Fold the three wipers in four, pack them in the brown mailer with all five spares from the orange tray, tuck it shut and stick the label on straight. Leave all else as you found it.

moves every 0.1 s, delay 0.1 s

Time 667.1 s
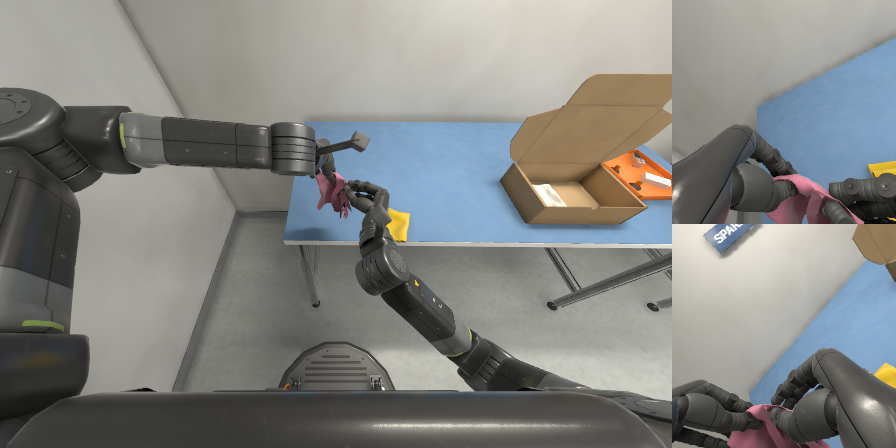C554 R509595344436515576577500564000t515538624i521553626m504553625r488547622l472549609e576630254 L497596355522596516506515401000t517460625i523447627m508449626r488453622l472452609e411542306 E500552

hold
hold
hold
hold
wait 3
R504500497t500501500i500499500m500501500r500501500l500501500
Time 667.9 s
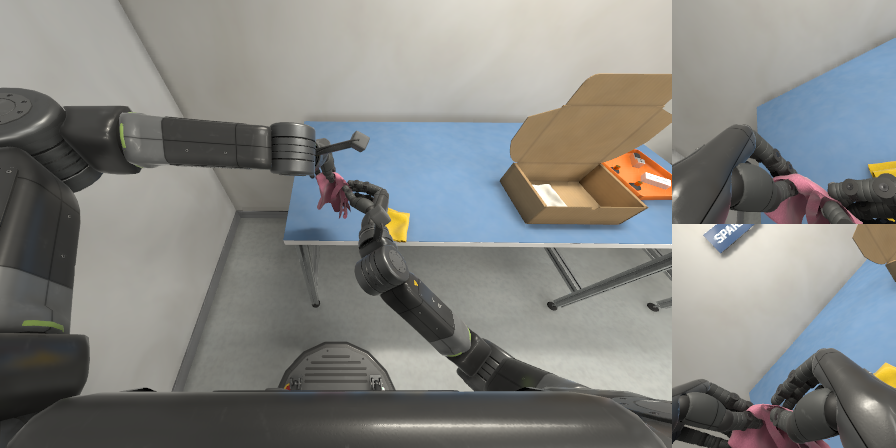C554 R509595344436515576577500564000t515538624i521553626m504553625r488547622l472549609e576630254 L497596355522596516506515401000t517460625i523447627m508449626r488453622l472452609e411542306 E500552

R507501494500500501500i500501500r500503500l500503500e509499496
R510503493500499501500t500496500i500507500m500507500r500511500l499513501
R511505493500497500500t500488500i500517501m500514500r499522502l500520500
R513508494500494500500t500483500i500517500m500517500r500522500l501522500
R514510494500491500500t500481500i500519499m500518500r500520499l500517500
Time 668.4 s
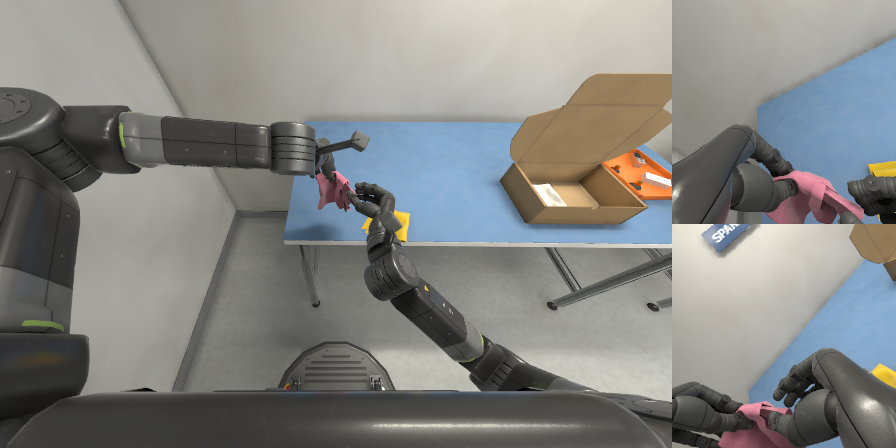C554 R513597342435515574575500566018t515531625i521564626m504564625r487564623l472565610e581629252 L497596355522596516506515401000t517460625i523447627m508449626r488453622l472452609e411541306 E500552

R512512496500491500500t500481500i500518499m500517500r500518498l499518500
R509512497500492500500t500486500i500515500m500514500l501513499
R504514499i500508500r500508500
R501513500500498500500l501504499e508497494
R499512501l500502500
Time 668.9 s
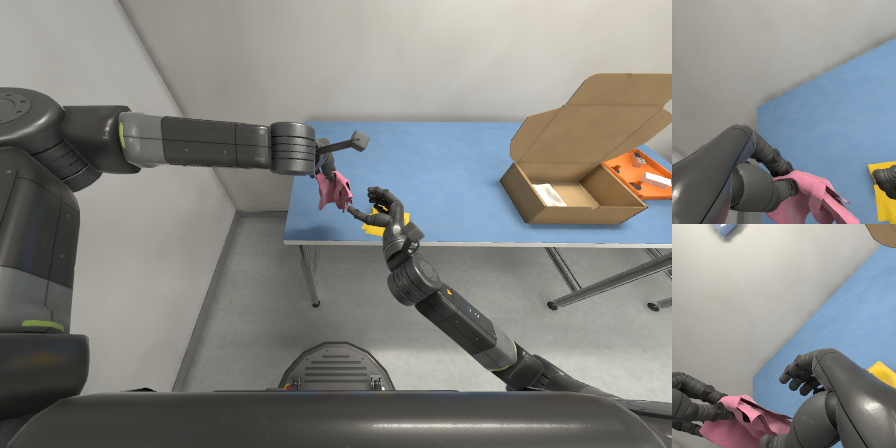C554 R517603340426515566567500575062t515509625i521586626m504585625r487585621l473587609e594625246 L497596355522596516506515401000t517460625i523447627m508449626r488453622l472452609e411541306 E500552

R499510502
hold
R500502500
R500499499
hold
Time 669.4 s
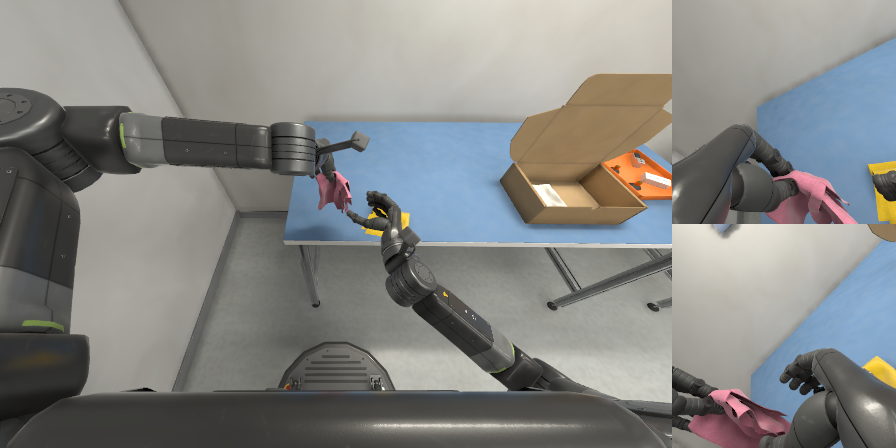C554 R517607341426515565566500575064t515508625i521586625m504586625r487587622l473589609e594625245 L497596355522596516506515401000t517460625i523447627m508449626r488453622l472452609e411542306 E500552

hold
hold
hold
R499499500
hold
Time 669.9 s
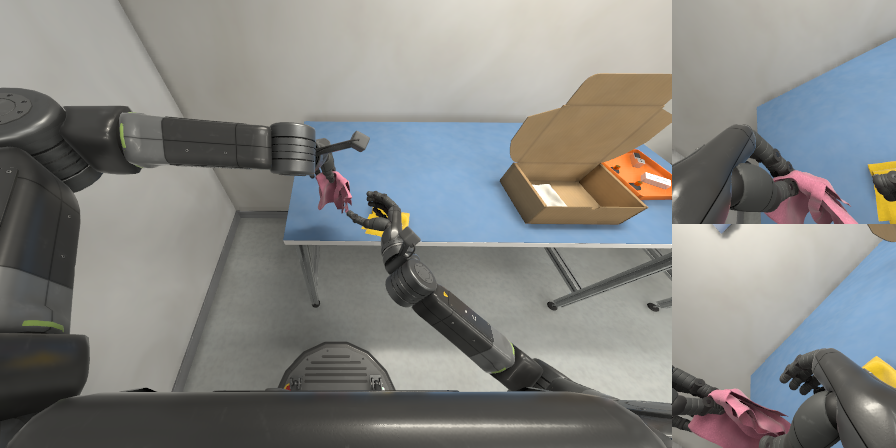C554 R517607341426515566566500575064t515508625i521586625m504586625r487587622l473589609e594625245 L497596355522596516506515401000t517460625i523447627m508449626r488453622l472452609e411542306 E500552

hold
R500499500
hold
hold
R499499500
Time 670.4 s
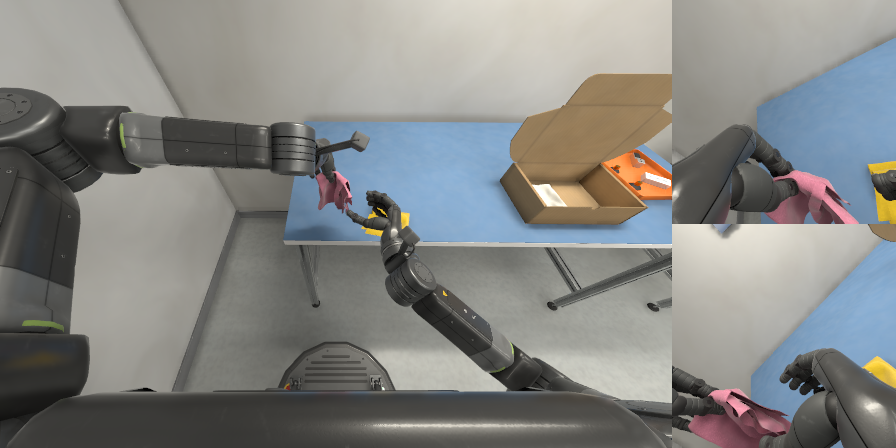C554 R517607341426515566566500575064t515508625i521586625m504586625r487587622l473589609e594625245 L497596355522596516506515401000t517460625i523447627m508449626r488453622l472452609e411542306 E500552

R495499501500502500500
R490500502500503500500
R486501504500504500500
R484502507500505500500
R484501509
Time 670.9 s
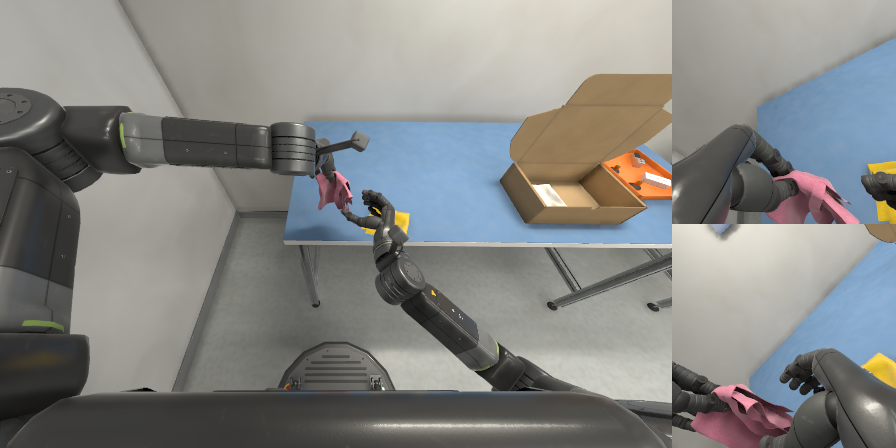C554 R513608343429515569569500572064t515508625i521586625m504586625r487587622l473589609e588627246 L497596355522596516506515401000t517460625i523447627m508449626r488453622l472452609e411542306 E500552

R484501510e482504511
R486501511e486502513
R487501512e487501512
R489501511e488501511
R492499509e491500509
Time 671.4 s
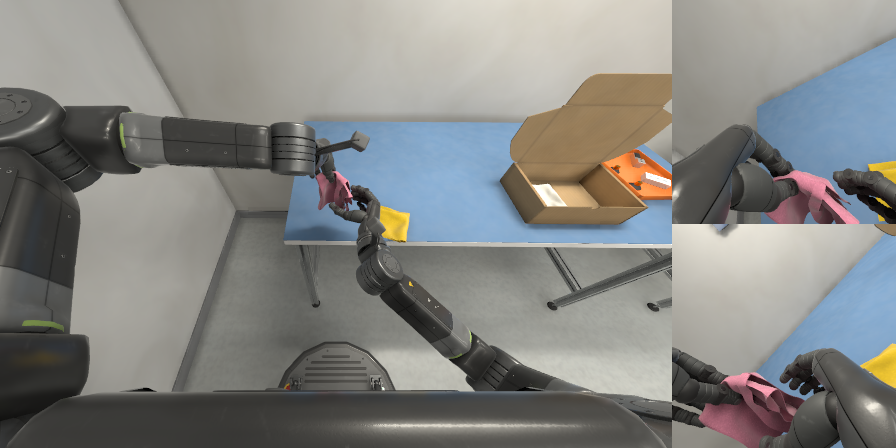C554 R506609348430515570571500570064t515508625i521586625m504586625r487587622l473589609e579630251 L497596355522596516506515401000t517460625i523447627m508449626r488453622l472452609e411542306 E500552

R495500505e495500505
Re498500502
R500499499
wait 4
R501499499
hold
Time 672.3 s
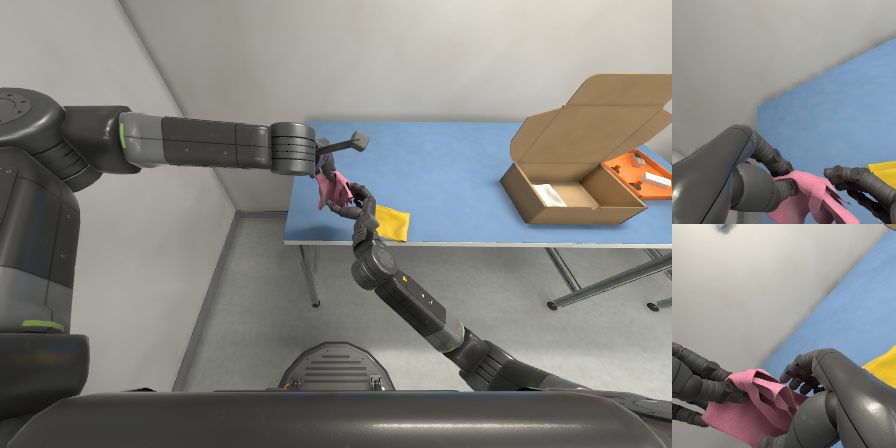C554 R504609350430515570571500570064t515508625i521586625m504586625r487587622l473589609e576630253 L497596355522596516506515401000t517460625i523447627m508449626r488453622l472452609e411542306 E500552

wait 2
Rt500504500i500495500m500495500r500495500l500496500
hold
Ri500495500m500495500r500495500l500496500
Rt500503500i500495500m500495500r500495500l500496500
Rt500504500i500495500m500495500r500495500l500496500
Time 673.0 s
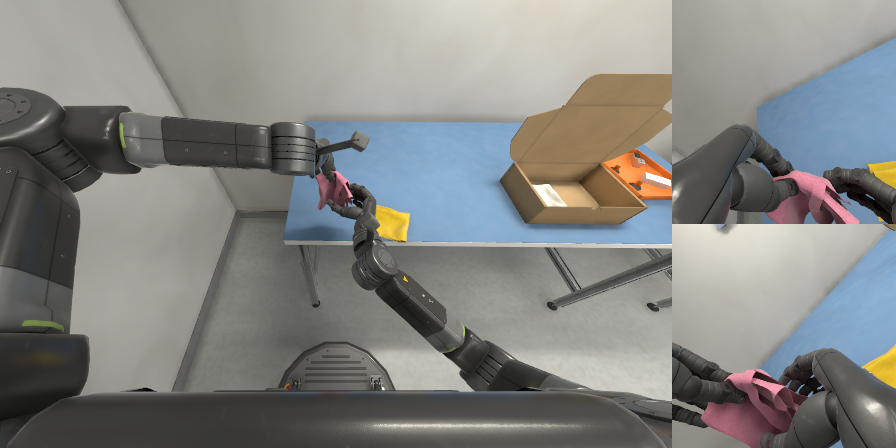C554 R504609350430515570571500570055t515511625i521581625m504581625r487582622l473584609e577630253 L497596355522596516506515401000t517460625i523447627m508449626r488453622l472452609e411542306 E500552

Ri500495500m500495500r500495500l500496500
Rt500504500i500495500m500495500r500495500l500496500
Rt500504500i500495500m500495500r500495500l500496500
Rt500505500i500495500m500495500r500495500l500496500
Rt500505500i500495500m500495500r500494500l500496500
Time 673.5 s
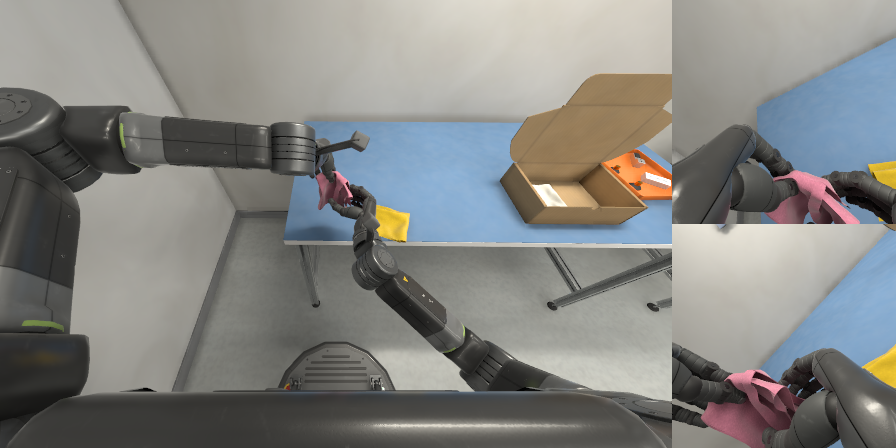C554 R504609350430515570571500570042t515516625i521573625m504573625r487574622l473578609e577630253 L497596355522596516506515401000t517460625i523447627m508449626r488453622l472452609e411542306 E500552

Rt500505500i500495500m500495500r500494500l500496500
Rt500505500i500495500m500495500r500494500l500496500
Rt500506500i500495500m500495500r500494500l500496500
Rt500506500i500495500m500495500r500494500l500496500
Rt500506500i500495500m500495500r500494500l500495500
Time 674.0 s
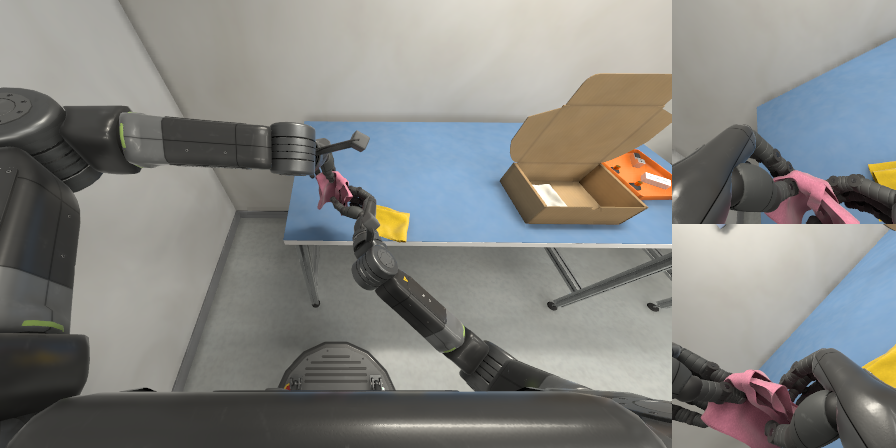C554 R504609350430515570571500570026t515524625i521565625m504565625r487565622l473571609e577630253 L497596355522596516506515401000t517460625i523447627m508449626r488453622l472452609e411542306 E500552

Rt500506500i500495500m500495500r500494500l500495500
Rt500506500i500494500m500495500r500494500l500495500
Rt499506500i500494500m500495500r500494500l500494500
Rt499506500i500494500m500495500r500494500l500494500
Rt500506500i500494500m500495500r500494499l500494500
